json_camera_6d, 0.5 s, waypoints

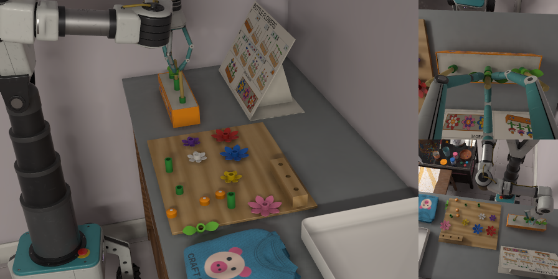R -112 -241 1893, 3 87 50, 26 -49 83, 16, tips 0 -16 199, 13 6 198, -12 6 199. Base. Camera 1709, -5 -86 -52
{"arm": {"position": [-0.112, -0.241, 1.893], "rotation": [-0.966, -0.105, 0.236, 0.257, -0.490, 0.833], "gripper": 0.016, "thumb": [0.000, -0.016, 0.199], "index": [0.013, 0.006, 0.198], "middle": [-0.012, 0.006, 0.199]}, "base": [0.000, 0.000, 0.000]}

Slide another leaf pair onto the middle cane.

{"arm": {"position": [-0.110, -0.221, 1.905], "rotation": [-0.966, -0.104, 0.237, 0.257, -0.493, 0.831], "gripper": 0.001, "thumb": [0.000, -0.007, 0.196], "index": [0.002, -0.002, 0.194], "middle": [-0.002, -0.002, 0.195]}, "base": [0.000, 0.000, 0.000]}
